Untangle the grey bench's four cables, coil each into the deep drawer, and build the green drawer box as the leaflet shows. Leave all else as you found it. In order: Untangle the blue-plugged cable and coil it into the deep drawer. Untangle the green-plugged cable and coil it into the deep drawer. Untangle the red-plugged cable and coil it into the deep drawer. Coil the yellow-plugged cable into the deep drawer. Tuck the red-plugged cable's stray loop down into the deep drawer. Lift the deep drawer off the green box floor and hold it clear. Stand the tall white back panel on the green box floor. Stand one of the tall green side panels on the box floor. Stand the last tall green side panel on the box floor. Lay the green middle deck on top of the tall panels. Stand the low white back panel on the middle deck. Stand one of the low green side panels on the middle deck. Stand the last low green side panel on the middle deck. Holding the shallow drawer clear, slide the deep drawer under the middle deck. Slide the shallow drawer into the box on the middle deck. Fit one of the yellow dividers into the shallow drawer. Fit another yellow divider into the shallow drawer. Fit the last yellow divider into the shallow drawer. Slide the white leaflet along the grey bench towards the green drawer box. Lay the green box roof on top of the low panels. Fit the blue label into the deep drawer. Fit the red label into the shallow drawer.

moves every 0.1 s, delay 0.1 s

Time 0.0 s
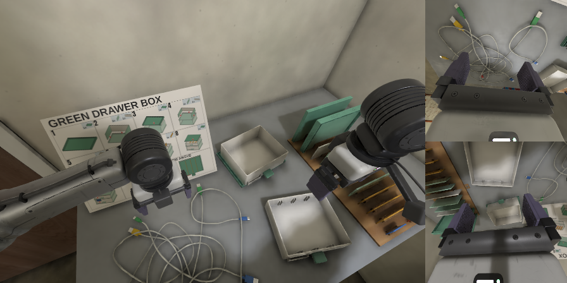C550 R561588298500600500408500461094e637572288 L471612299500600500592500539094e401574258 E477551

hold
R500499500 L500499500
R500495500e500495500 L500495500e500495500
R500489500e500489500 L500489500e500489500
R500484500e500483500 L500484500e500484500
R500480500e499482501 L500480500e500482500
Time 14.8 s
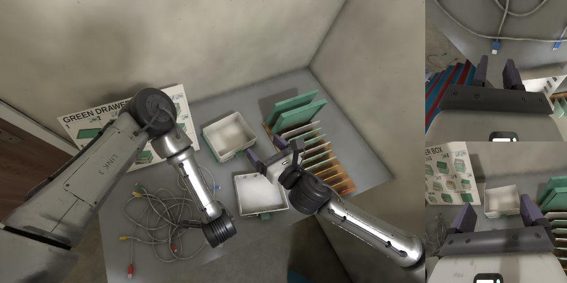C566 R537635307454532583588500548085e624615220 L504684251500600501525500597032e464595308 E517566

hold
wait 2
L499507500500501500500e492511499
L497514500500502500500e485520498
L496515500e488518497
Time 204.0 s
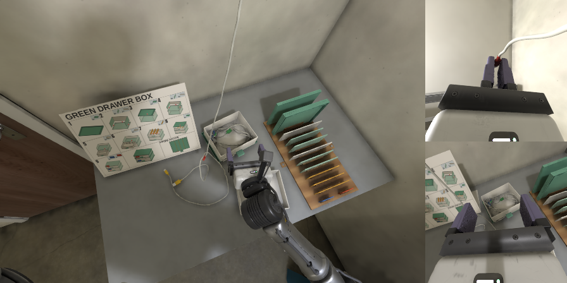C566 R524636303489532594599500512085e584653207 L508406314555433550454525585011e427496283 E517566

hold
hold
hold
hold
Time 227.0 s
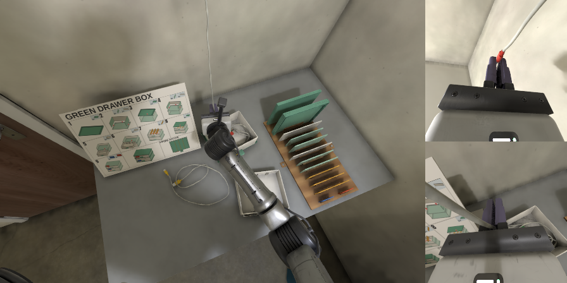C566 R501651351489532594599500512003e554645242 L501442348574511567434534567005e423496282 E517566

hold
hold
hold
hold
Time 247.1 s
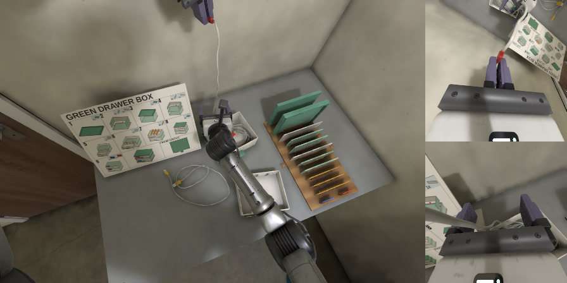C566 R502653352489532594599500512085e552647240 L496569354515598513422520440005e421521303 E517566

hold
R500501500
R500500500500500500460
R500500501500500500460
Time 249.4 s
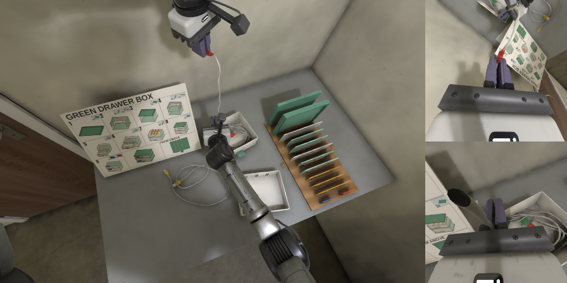C566 R502669347489532594599500512003e549651233 L494586346508599508436511424005e421523305 E517566

R515515481 L512515479496492502500
R511516486 L509515482496492502500
R508514489500501500522 L507513486497493502500
R504509494 L504508492498496501500
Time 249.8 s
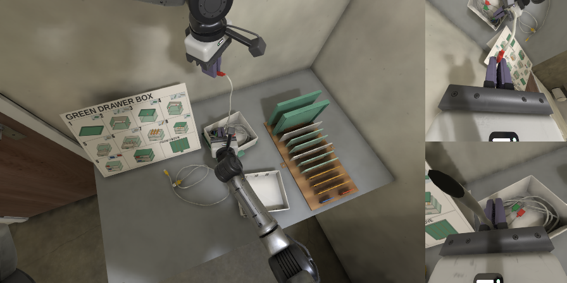C566 R509675338489532594599500512003e554655224 L500593336504600504446505416005e426523305 E517566

R501503498500500500500
hold
hold
hold
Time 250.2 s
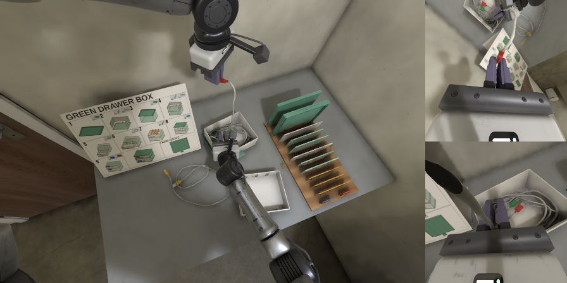C566 R510677337489532594599501511013e555655222 L501595334503600502449503414005e427523306 E517566

hold
hold
R500500498501500500540
R501498486501500500540
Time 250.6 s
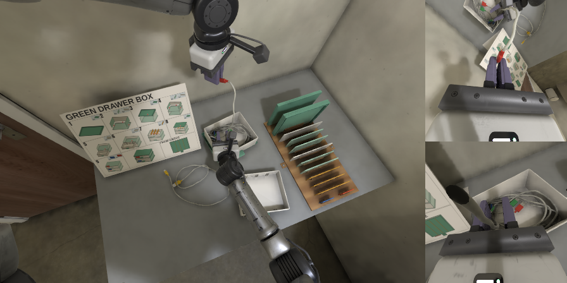C566 R510677337489532594599500511025e555655222 L501595334503600502449503414005e427523306 E517566

R501494474500500500540
R501483470500500500540
R501471475500500500540e514503483
R500461487500500500540e513499495
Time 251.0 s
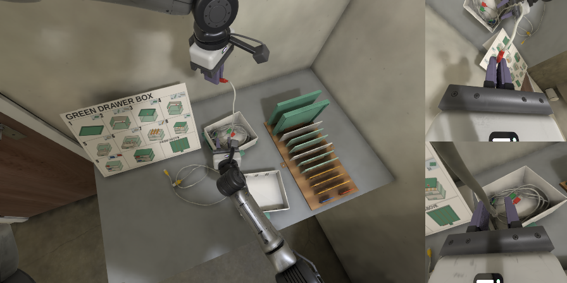C566 R511672326489532594599500511037e559657215 L501595334503600502449503414005e427523306 E517566

R500455497500500500540e511495509
R499452506501500500534e508493518
R499455510500500500490e505492523
R498466514e501492524
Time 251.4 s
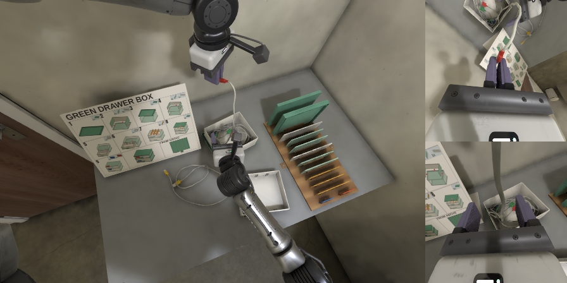C566 R511653325490531594599500511073e564656217 L501595334503600502449503414005e427523306 E517566

R498477517e498492521
R498488511
hold
hold
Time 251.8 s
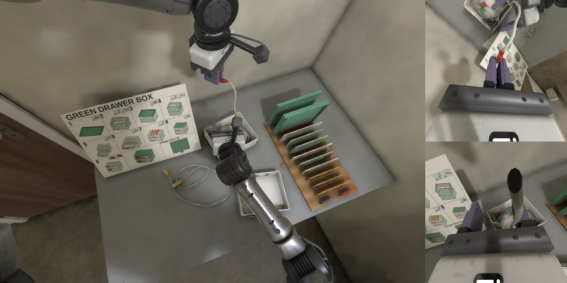C566 R510644330489532594599501511052e563653225 L501595334503600502449503414005e427523305 E517566

R501501500501500500460
R501500501501500500460
R500500500500500500460
R500500500
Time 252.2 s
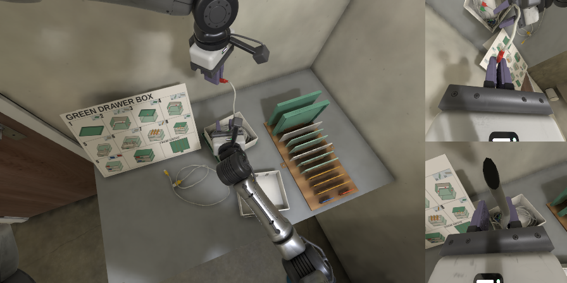C566 R510644330489531594599500511027e563653225 L501595334503600502449503414005e427523306 E517566

hold
hold
hold
hold
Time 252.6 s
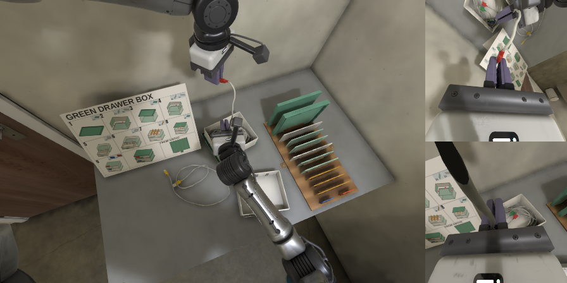C566 R510644330489531594599500511003e563653225 L501595334503600502449503414005e427523306 E517566

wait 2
R502512504 L501511502500496500500
R503523507 L501523503500492500500
R502528503 L499529499499491500500e500520510
R501528500 L499527496500492500500e498521510
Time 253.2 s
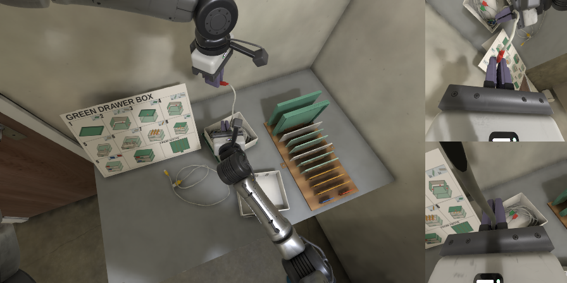C566 R511649332490531594599500511003e563653225 L501600335502600502454503411005e428526307 E517566

R508526505 L507525500500491500500
R519521512 L518521507499491500500
R529516518 L526516514499491501500
R530513520 L529513516500491501500
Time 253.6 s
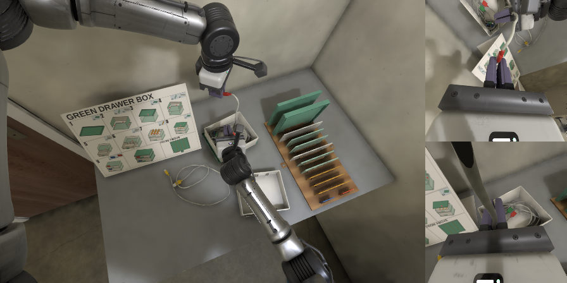C566 R515661335490531594599500511003e564654223 L505611336502600501466502406005e432534311 E517566

R527513519 L526513514500492500500
R524516517 L522516512500492500500
R521521514e502498506 L520520510500491500500e526515501
R520524513e499499504 L519523508500491500500e526516501
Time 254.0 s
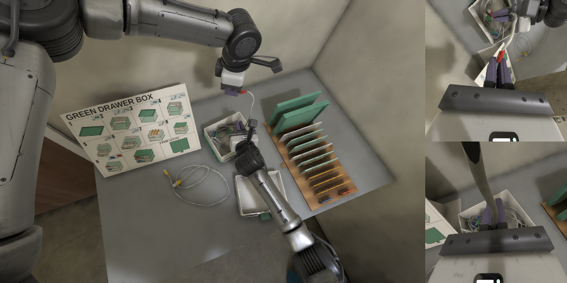C566 R527667343489531594599500511003e569651227 L516617342501600500478500402005e445541313 E517566

R516523510e497499504 L515522505500491500500e521516501
R512518507500500500522e497499503 L511518503500492500500e515513500
R506511503e498500501 L506510501500495500500
Re499500500
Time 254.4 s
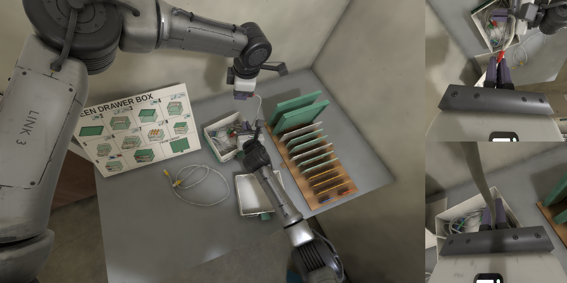C566 R534676348489531594599501511003e568650229 L523626344500600500492500400005e454547313 E517566

hold
hold
hold
hold
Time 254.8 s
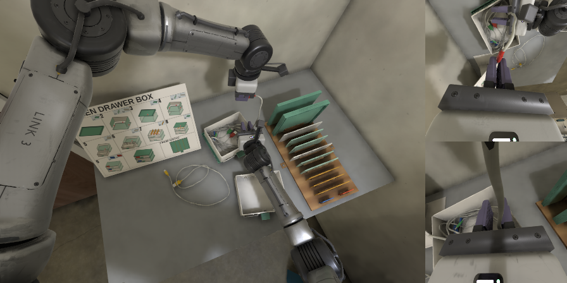C566 R534677348489532594599501511022e568650229 L523627344500600500493500400005e455548313 E517566

hold
R501500497500500500540
R503498483500500500540
R504493469500500499540
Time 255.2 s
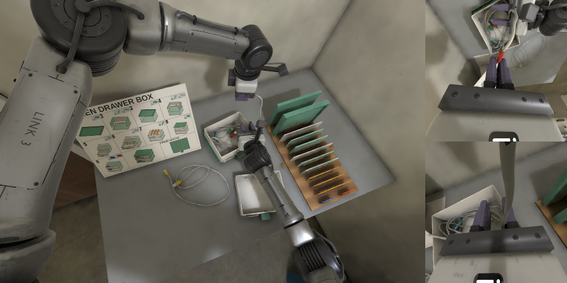C566 R535677347489532594599501511026e569650228 L523627344500600500493500400005e455548313 E517566

R504480466500500499540 L500501499
R504466474501500500540e524500481
R502455491501500501536e520494497
R499452505500500500492e516488514
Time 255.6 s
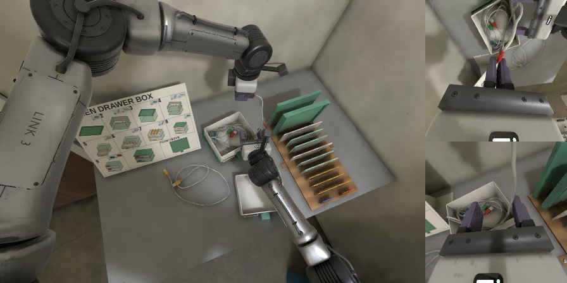C566 R537667334490532594599500511062e578652218 L523627344500600500493500400005e455548313 E517566

R497460518e508486525
R497474523e501488526
R498487516e499493516
hold
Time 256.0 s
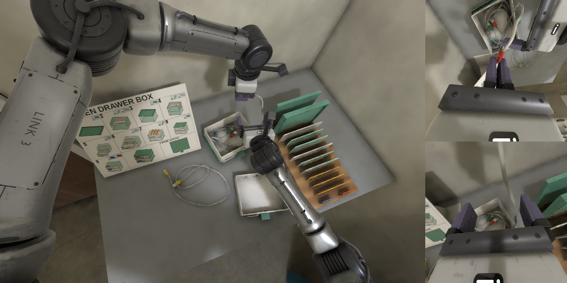C566 R535652341490532594599500511083e582647227 L523627344500600500493500400005e455548313 E517566

hold
R500500500500500500460
R500500500500500500460
R500500500500500500460
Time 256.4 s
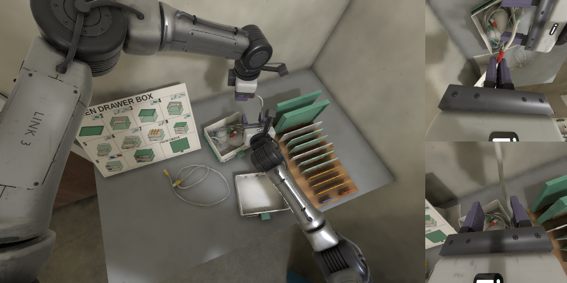C566 R536652342490532594599500511047e582646228 L523627344500600500493500400005e455548313 E517566

R500500500500500500460
R500500500500500500466
hold
hold
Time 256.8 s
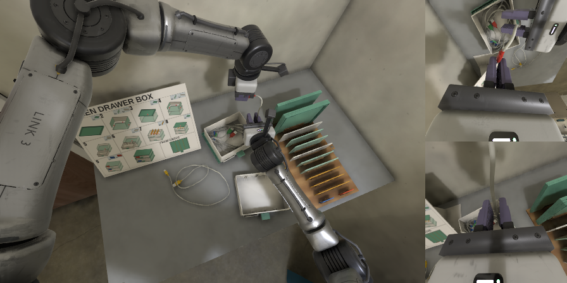C566 R536652342490532594599500511011e582646228 L523627344500600500493500400005e455548313 E517566

hold
hold
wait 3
R502509506 L503509504500497500500e503512502
R505519510 L506519507500495500500e505523503
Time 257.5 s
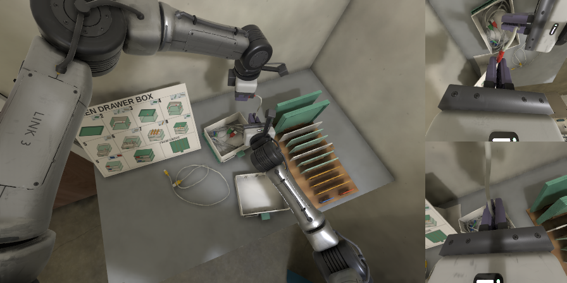C566 R536652341490532594599500511003e582646228 L523627344500600500493500400005e455548313 E517566

R507526509 L507526504500494500500
R506529506 L506527502500494500500
R500527509 L500526505500494500500
R492522515 L493521511500494500500
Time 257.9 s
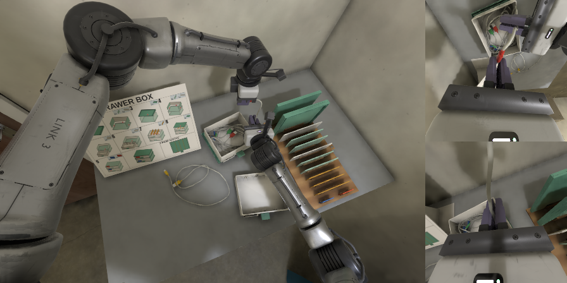C566 R538662345490532594599500511003e579647228 L526637346500600499502499400005e458558314 E517566

R484516523 L485515519501494500500
R480513526 L481512523501494500500
R481513524 L482513520500494500500
R485516519500500500500 L486514515500495500500
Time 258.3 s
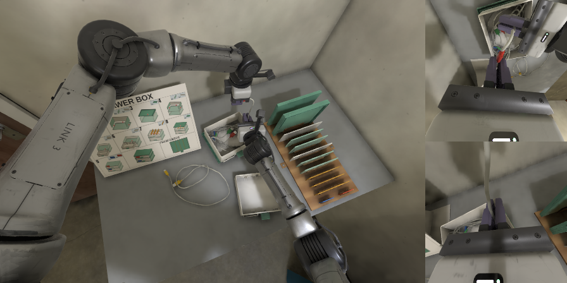C566 R532670354490532594599500511003e568646236 L520645354500600500511500401005e457564315 E517566

R489516514 L490515510500495500500
R491515511500500500522 L492514508500494500500e496515500
R495508506 L496508504
R499503502 L499502501
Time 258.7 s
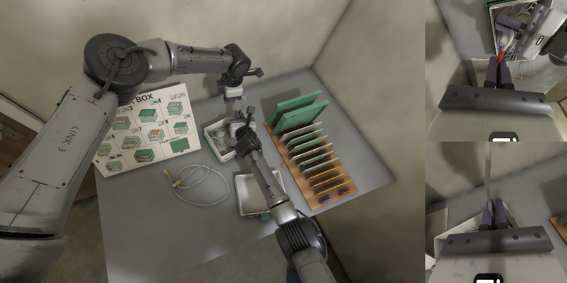C566 R527677361489532594599500511003e557645242 L515651359500600499519499402005e455571315 E517566

hold
R500500500
hold
R500499498500500500540
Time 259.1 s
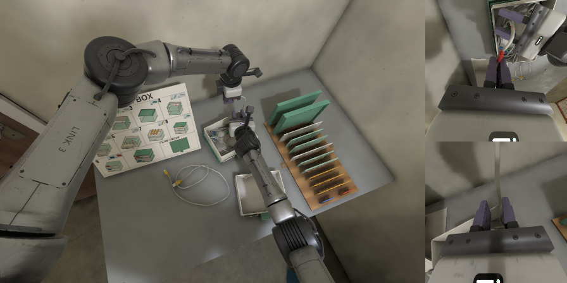C566 R526677362490532594599500511025e556644242 L515651359500600500520500402005e455571315 E517566

R502496490500500500540e506506489
R503493479500500500540
R502488468500500500540
R501481462500500500533
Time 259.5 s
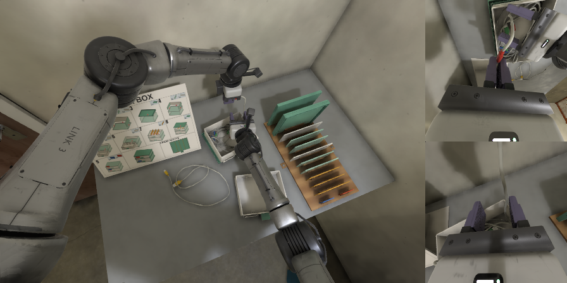C566 R527676357490532594599500511052e559647238 L515651359500600500520500402005e455571315 E517566

R499475460
R498472461 L500501500
R497470462 L500509500
R496469462e515505475 L500518499
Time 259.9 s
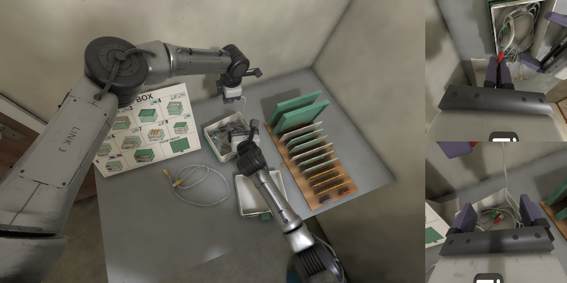C566 R527665340490532594599500511085e570652224 L515652359500600500520500402005e455571315 E517566

R496469462e512505476 L500525497
R497469463e511503478 L500528497
R497469463e510502480 L500530497
R497470462e509502481 L500528497
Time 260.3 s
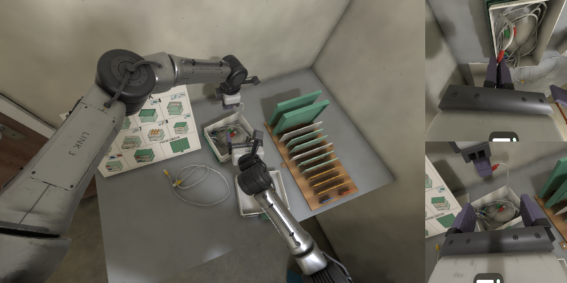C566 R525652323489532594599500511085e576654214 L515662358500600499520499402005e457578314 E517566

R496471464e507502484 L500524497
R497473468e504502487 L501517498
R498479476e502501490 L500509500
R499486484e501501493
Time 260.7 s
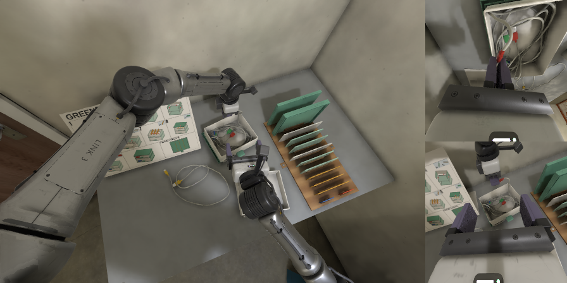C566 R524639307489532594599500511085e579654207 L515672357500600499520500402005e460586312 E517566

R499492492
L500500500
hold
hold
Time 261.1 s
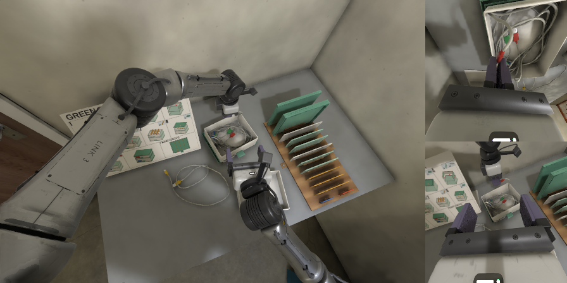C566 R524636303490532594599500511085e580655205 L515673357500600500520500402005e460586312 E517566

L490502495
L480504489500499500500
L474506485500497500500e467497508
L476508482500494499500
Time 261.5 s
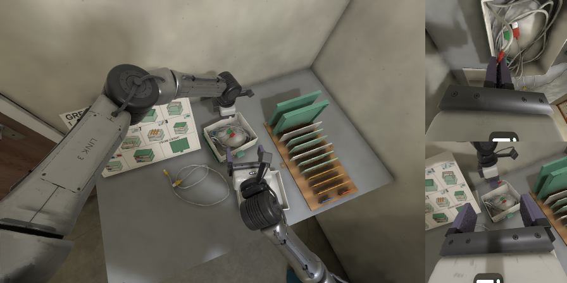C566 R524636303490532594599500511085e580655205 L511674355500600500521500402005e455584314 E517566

L484512481500490499500
L491514483500486500500
L497516484499483500500e492512498
L499516486499482500500e496515498
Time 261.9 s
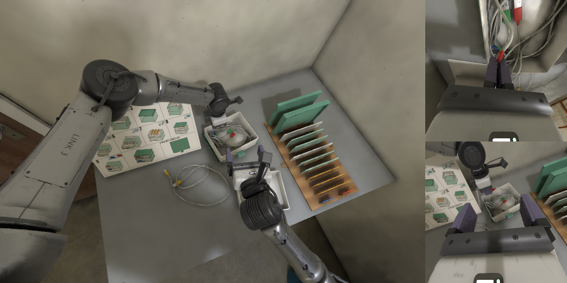C566 R524636303490532594599500511085e580655205 L503679347500600500535500406005e445584315 E517566

L500516489500482500500
L503515490500483500500
L504515491500483500500
L504515492500483500500
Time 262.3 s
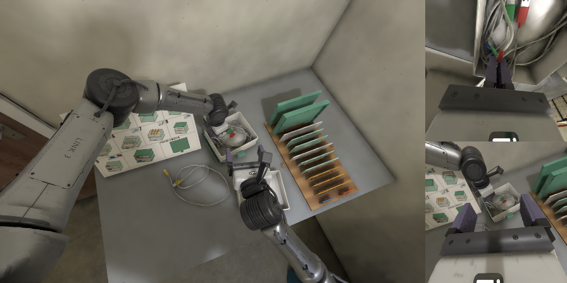C566 R524635303490532594599500511085e580655205 L503685342500600500559500419005e444590314 E517566

L504513493500484500500
L504512493500486500500
L503510494500488500500
L502508496500491500500
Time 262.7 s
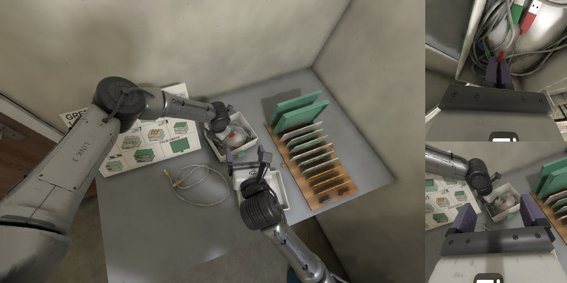C566 R524635303490532594599500511085e580655205 L505691338500600500577500436005e447594313 E517566

L501504498500495500500
hold
hold
hold
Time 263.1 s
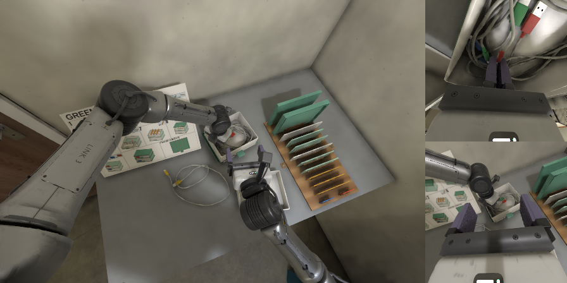C566 R524635303490532594599500511085e580655205 L506693337500600500582500443005e447595312 E517566

L500500500500500500510
hold
hold
hold
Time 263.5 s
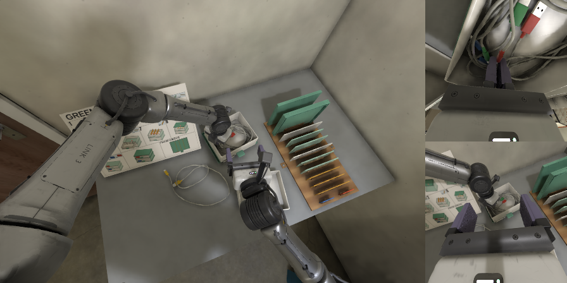C566 R524635303490532594599500511085e580655205 L506693337500600500582500443005e447595312 E517566

hold
hold
L500497500
L500487500e499487504
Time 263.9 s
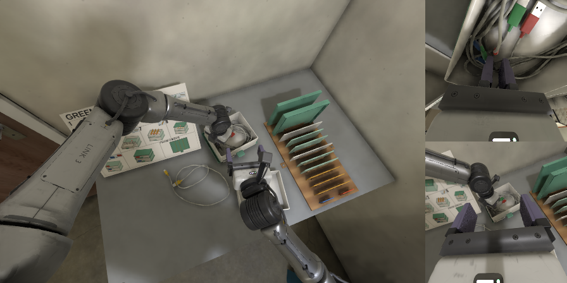C566 R524635303490532594599500511085e580655205 L506693337500600500582500443015e447595312 E517566

L500474500
L500462501
L500454500
L500450500e489465507
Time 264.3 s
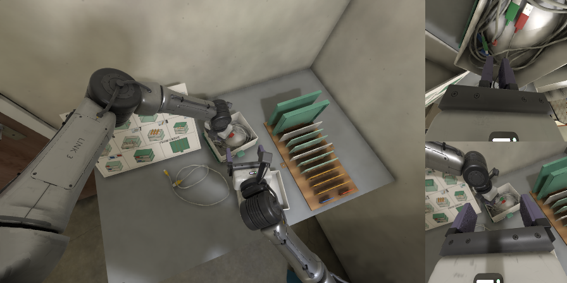C566 R524636303490532594599500511085e580655205 L506683337501600500582500443015e445587315 E517566

L500450500e489464505
L500452500e489466503
L500457500
L500467500
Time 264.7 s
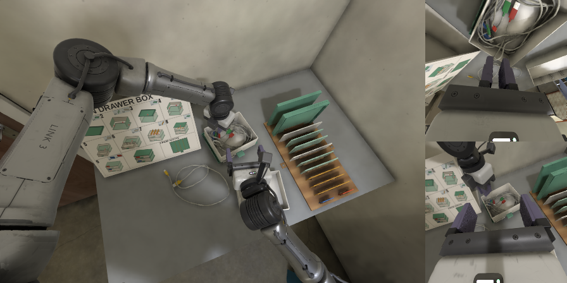C566 R524636303490532594599500511085e580655205 L506661337501600500582500443015e439572317 E517566

L500479500
L500491500
L500498500
hold
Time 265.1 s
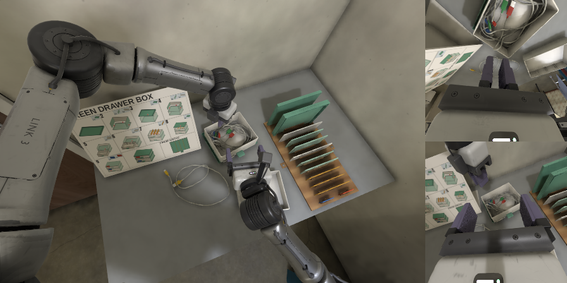C566 R524636303490532594599500511085e580655205 L506651337501600500582500443015e437566317 E517566

hold
L495500502500505500517
L490500504500510500500
L485500505500513500500
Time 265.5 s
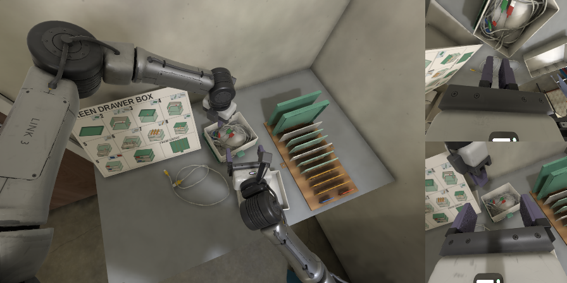C566 R524636303490532594599500511085e580655205 L505651337501600500580500440015e436566317 E517566

L482500504500516500500
L480501503500517500500
L478501502500518500500e484496499
L477500499500518500500
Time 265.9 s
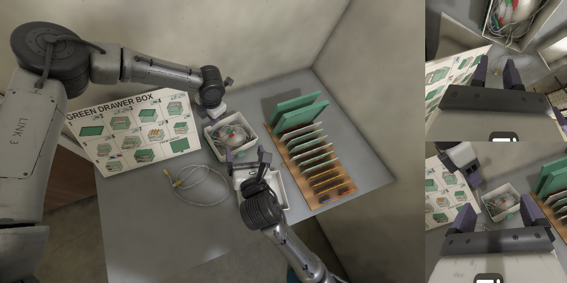C566 R524636303490532594599500511085e580655205 L498651339501600500565500424032e429566317 E517566

L477499497500518500500
L476500494500518500500
L476500491500518500500
L475500488500518500500
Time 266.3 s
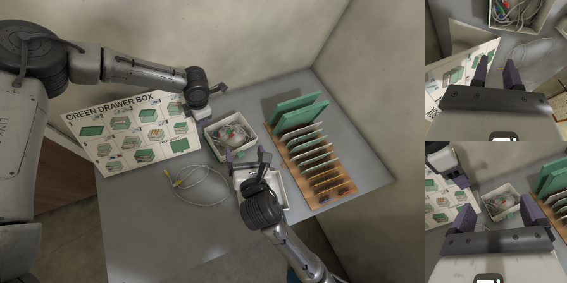C566 R524636303490532594599500511085e580655205 L487651338501600500541500409032e420564316 E517566

L474500487500518501500
L474500486500518501500
L475500485500518500500e470505491
L476500485500518500500
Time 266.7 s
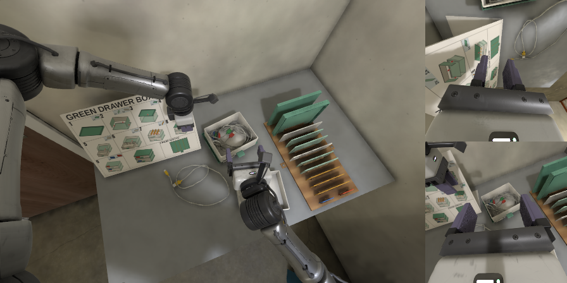C566 R524636303490532594599500511085e580655205 L476651332500600500514500401032e409563313 E517566

L476501484500518500500
L478500485500517500500
L480500486499515500500
L483501487499513500500e482505491
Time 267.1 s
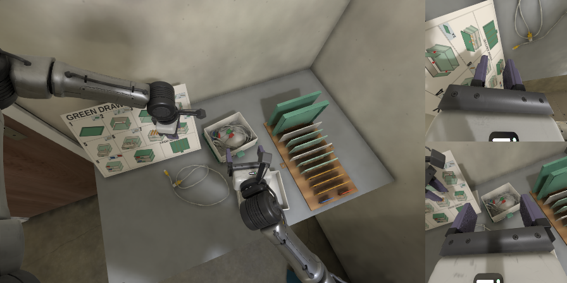C566 R522633302490532594599500511085e577652204 L464649325500600500487500401032e395561309 E517566

L485501488500513500500e480508490
L484503486500514500500e482507490
L483506484500516500500e483505490
L484511482500517500500e484508491
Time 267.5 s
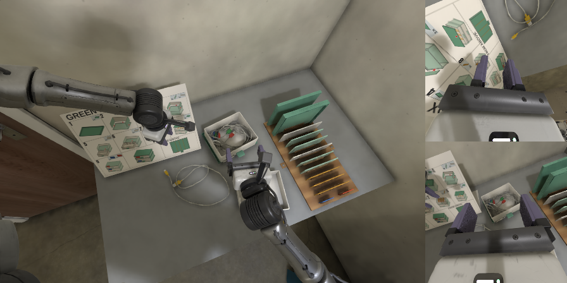C566 R524636303490532594599500511085e580655205 L458652320500600500466500406032e388567304 E517566

Re500501501 L486516481500518500500e485516490
L489525480500518500500e491520493
L493533480500517500500
L497540480500517500500e504526500
